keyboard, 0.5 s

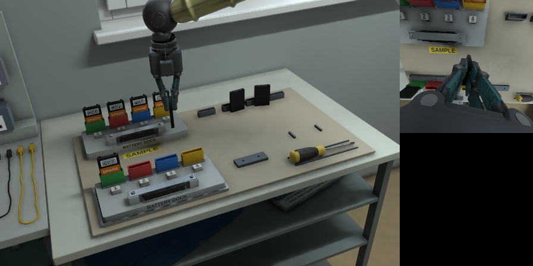R -106 503 957, 0 100 0, 99 0 12, 8. Base. Camera 667, -3 54 84, 100 5 0

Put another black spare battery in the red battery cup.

> a42 r14 s85 e38 x8
